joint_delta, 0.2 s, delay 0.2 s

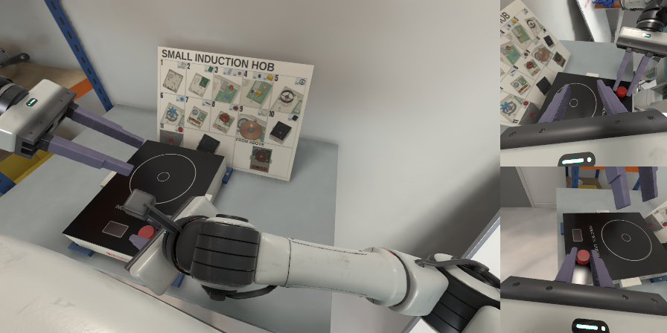R joints 55 -6 -85 112 -145 66 31, 246 281 104, 12 76 -64, 99 -16 0, 30. L joints 96 112 -92 116 -46 70 -67, 338 354 196, 33 -69 -64, -91 -42 0, 62. Torso joints 349. Base. Head 22 48. Camera 143 30 497, 62 25 -74, 37 -93 0

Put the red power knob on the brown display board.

R493500492495491493500490
